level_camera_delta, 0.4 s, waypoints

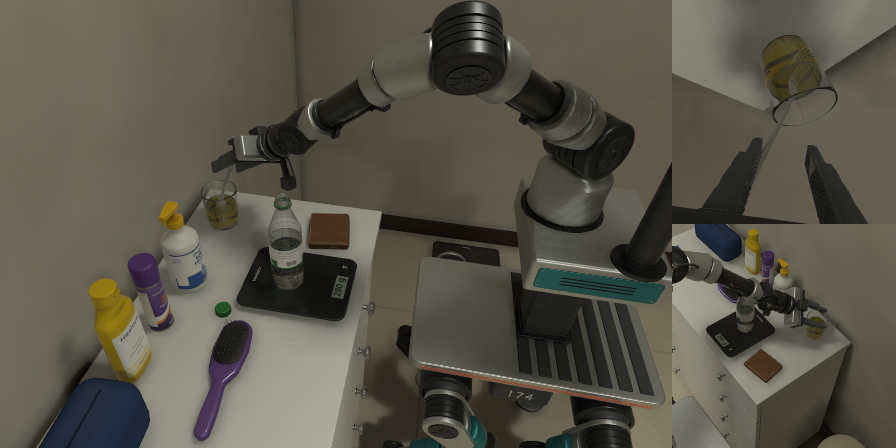R -238 635 950, -65 60 46, -74 -37 -56, 50. Camera 772, 1 65 76, 100 -1 0

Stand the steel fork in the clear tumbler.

R506494495500500500500
